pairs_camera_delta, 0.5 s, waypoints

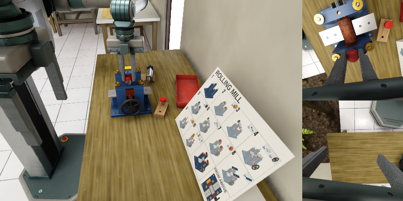R -219 30 425, 0 78 62, 2 -62 78, 128. L -91 -94 808, 0 79 61, 100 2 -3, 29. Base. Camera 1424, 0 -79 -62

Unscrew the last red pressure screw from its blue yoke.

R: position x=+0 y=+0 z=+0 | L: position x=+0 y=+0 z=+0 rotation rx=+0.0 ry=-57.3 rz=-45.0 grip=-5 | base forward=+0 left=+0 turn_left=+0.0
